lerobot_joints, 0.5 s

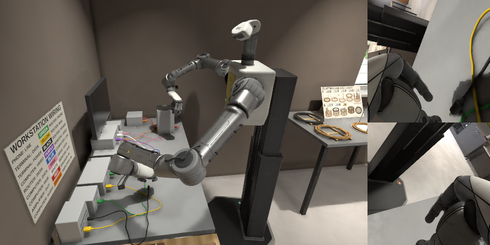R joints 54 82 -63 124 123 -67 -98, 439 -283 218, 14 15 -98, -73 68 0, 17, tips 15 27 134, 16 74 135, 7 47 80, -11 44 71. L joints 39 49 -48 85 110 -92 -148, 525 240 53, 8 -54 -84, 98 17 -2, 14, tips 15 -30 134, 17 -72 135, 7 -47 80, -11 -43 71. Torso joints 788. Base. Camera 299 1075 776, 5 -91 -42, -100 -7 1
{"right_j1.pos": 54.2, "right_j2.pos": 82.2, "right_j3.pos": -63.3, "right_j4.pos": 124.3, "right_j5.pos": 123.1, "right_j6.pos": -67.0, "right_j7.pos": -98.3, "right_grip.pos": 16, "right_thumb_x.pos": 14.8, "right_thumb_y.pos": 27.5, "right_thumb_z.pos": 134.3, "right_index_x.pos": 16.4, "right_index_y.pos": 74.3, "right_index_z.pos": 135.5, "right_middle_x.pos": 6.7, "right_middle_y.pos": 46.8, "right_middle_z.pos": 79.8, "right_ring_x.pos": -10.9, "right_ring_y.pos": 43.8, "right_ring_z.pos": 71.3, "left_j1.pos": 38.6, "left_j2.pos": 48.6, "left_j3.pos": -47.7, "left_j4.pos": 84.9, "left_j5.pos": 109.6, "left_j6.pos": -92.4, "left_j7.pos": -147.8, "left_grip.pos": 13, "left_thumb_x.pos": 15.2, "left_thumb_y.pos": -29.9, "left_thumb_z.pos": 134.1, "left_index_x.pos": 16.6, "left_index_y.pos": -72.3, "left_index_z.pos": 135.4, "left_middle_x.pos": 6.8, "left_middle_y.pos": -47.2, "left_middle_z.pos": 80.2, "left_ring_x.pos": -10.6, "left_ring_y.pos": -43.3, "left_ring_z.pos": 71.3, "t1.pos": 788.1, "forward.pos": 0.0, "left.pos": 0.0, "turn_left.pos": 0.0}

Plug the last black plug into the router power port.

{"right_j1.pos": 54.1, "right_j2.pos": 82.2, "right_j3.pos": -63.3, "right_j4.pos": 124.3, "right_j5.pos": 123.1, "right_j6.pos": -67.0, "right_j7.pos": -98.4, "right_grip.pos": 16, "right_thumb_x.pos": 14.6, "right_thumb_y.pos": 27.5, "right_thumb_z.pos": 134.3, "right_index_x.pos": 16.1, "right_index_y.pos": 74.6, "right_index_z.pos": 135.4, "right_middle_x.pos": 6.5, "right_middle_y.pos": 47.0, "right_middle_z.pos": 80.1, "right_ring_x.pos": -10.9, "right_ring_y.pos": 44.1, "right_ring_z.pos": 70.5, "left_j1.pos": 38.4, "left_j2.pos": 44.5, "left_j3.pos": -50.0, "left_j4.pos": 79.6, "left_j5.pos": 107.0, "left_j6.pos": -91.2, "left_j7.pos": -150.7, "left_grip.pos": 13, "left_thumb_x.pos": 15.3, "left_thumb_y.pos": -29.8, "left_thumb_z.pos": 134.1, "left_index_x.pos": 15.8, "left_index_y.pos": -72.6, "left_index_z.pos": 135.5, "left_middle_x.pos": 6.7, "left_middle_y.pos": -47.4, "left_middle_z.pos": 80.3, "left_ring_x.pos": -10.6, "left_ring_y.pos": -43.3, "left_ring_z.pos": 71.4, "t1.pos": 788.6, "forward.pos": 0.2, "left.pos": 0.1, "turn_left.pos": 0.0}
